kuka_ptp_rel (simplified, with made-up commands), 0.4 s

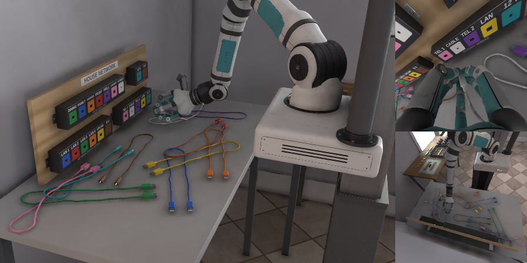R joints 41 55 109 123 54 15, 630 -273 77, 89 12 -45, -44 -6 -90, 9, tips 0 -12 145, 12 -3 146, 9 9 144, -8 9 144, -10 -4 146. Torso joints 731. Base. Camera -16 1149 707, 29 -86 -41, -94 -33 3

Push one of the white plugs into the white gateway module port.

PTP_REL {A1 -6.03, A2 4.12, A3 -5.75, A4 13.92, A5 -1.47, A6 -2.02}
GRIP(11.2)
